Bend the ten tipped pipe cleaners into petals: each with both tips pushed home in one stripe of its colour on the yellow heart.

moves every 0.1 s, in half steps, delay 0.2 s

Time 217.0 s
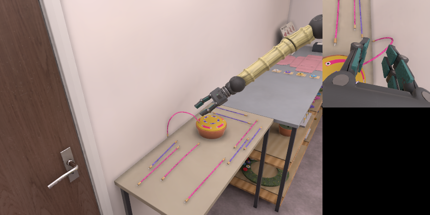C528 R541667547416554492457445572040e690571562

hold
hold
hold
hold
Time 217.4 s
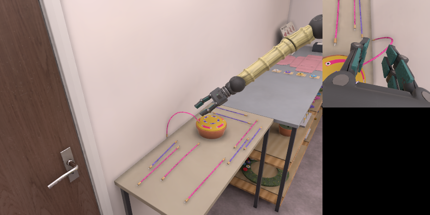C528 R541667547416554492457445572040e690571562

hold
hold
hold
hold
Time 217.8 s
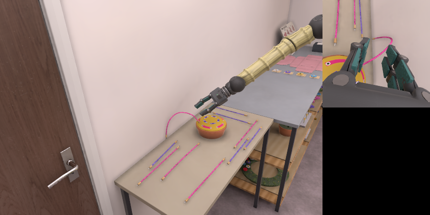C528 R541667547416554492457445572040e690571562

hold
hold
hold
hold
